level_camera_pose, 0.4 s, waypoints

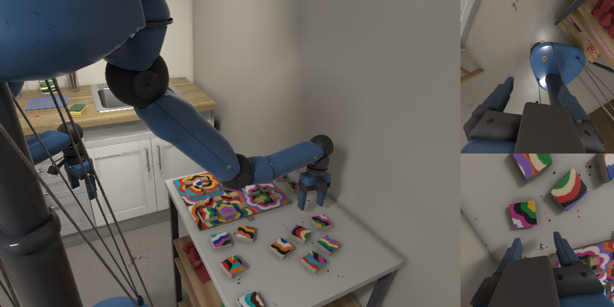R 313 664 834, 2 100 -5, -95 0 -33, 66. L -491 665 868, 0 100 0, 83 0 -56, 94. Base. Camera 1571, 2 49 87, 100 -5 0
R578666459502600495405500467066 L377666467500600500583500444094 B500500500

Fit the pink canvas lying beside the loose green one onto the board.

R587669448500600500404500471066
